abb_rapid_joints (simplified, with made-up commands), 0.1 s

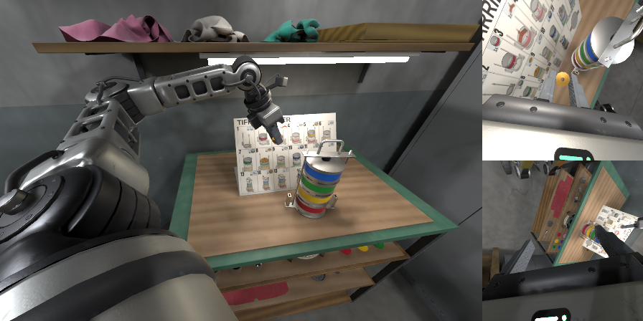R joints 144 89 -87 124 -35 103 -127, 223 -260 1268, 11 52 -85, -13 85 50, 110. L joints 111 77 -97 111 -88 72 14, 473 329 1122, 47 -17 -87, -36 -93 0, 24. Torso joints 463. Base. Head 49 35. Camera 98 66 1353, 54 61 -58, 75 -66 0
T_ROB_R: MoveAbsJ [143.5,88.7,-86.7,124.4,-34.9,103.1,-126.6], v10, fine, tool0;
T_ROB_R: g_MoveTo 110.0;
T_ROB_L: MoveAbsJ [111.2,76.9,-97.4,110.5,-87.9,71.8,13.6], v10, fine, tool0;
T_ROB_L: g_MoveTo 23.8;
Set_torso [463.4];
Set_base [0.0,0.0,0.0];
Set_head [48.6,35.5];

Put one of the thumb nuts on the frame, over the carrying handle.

T_ROB_R: MoveAbsJ [143.5,88.7,-86.7,124.4,-34.9,103.0,-126.6], v10, fine, tool0;
T_ROB_L: MoveAbsJ [111.3,68.5,-96.0,104.7,-86.5,72.6,14.9], v400, fine, tool0;
T_ROB_L: g_MoveTo 0.0;
Set_head [48.5,35.5];
